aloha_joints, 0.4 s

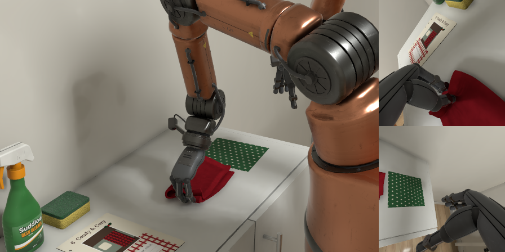R joints -58 60 -32 115 61 -13 -24, 455 67 199, 0 0 -100, 100 0 0, 81, tips 13 -10 103, 18 89 104, 3 90 105, -11 90 102. L joints 25 66 4 97 111 -53 -1, 380 328 15, 9 -9 -99, 73 -67 13, 1, tips 14 -26 105, 21 -39 104, 7 -40 107, -10 -39 103. Torso joints 244. Camera -807 615 726, 89 -22 -40, -25 -97 0
[0.430, 1.144, 0.063, 1.693, 1.945, -0.921, -0.015, 0.01, 0.014, -0.026, 0.105, 0.021, -0.039, 0.104, 0.007, -0.040, 0.107, -0.010, -0.039, 0.103, -1.020, 1.042, -0.551, 2.003, 1.071, -0.229, -0.416, 1.00, 0.013, -0.010, 0.103, 0.018, 0.089, 0.104, 0.003, 0.090, 0.105, -0.011, 0.090, 0.102, 0.244]

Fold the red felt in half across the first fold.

[0.451, 1.085, 0.047, 1.762, 1.925, -0.901, -0.013, 0.00, 0.016, -0.052, 0.095, 0.016, -0.029, 0.100, 0.005, -0.032, 0.102, -0.010, -0.039, 0.102, -1.020, 1.042, -0.551, 2.003, 1.071, -0.229, -0.416, 1.00, 0.013, -0.010, 0.103, 0.018, 0.089, 0.104, 0.003, 0.090, 0.105, -0.011, 0.090, 0.102, 0.244]
